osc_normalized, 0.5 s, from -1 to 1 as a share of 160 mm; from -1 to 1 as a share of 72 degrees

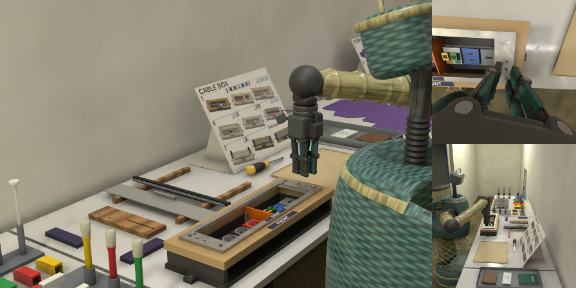R 499 -158 131, -1 0 -100, 3 -100 0, 18. Base. Camera -621 964 698, 77 -57 -30, -60 -80 -2

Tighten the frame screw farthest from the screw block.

[-0.079, -0.019, -0.022, 0.007, 0.001, 0.616, 0.67, 0.000, 0.000, 0.000]
